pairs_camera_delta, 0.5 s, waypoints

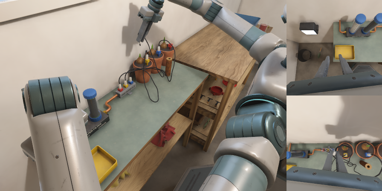R -15 -298 958, -38 66 64, 68 -27 68, 13. L -217 167 485, -27 62 74, 50 -56 66, 39. Base. Camera 691, 0 -76 -65

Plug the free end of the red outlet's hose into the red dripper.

R: position x=+144 y=-75 z=+150 rotation rx=+14.0 ry=-13.2 rz=-6.0 grip=-13 | L: position x=+0 y=+0 z=+0 | base forward=+0 left=+0 turn_left=+0.0
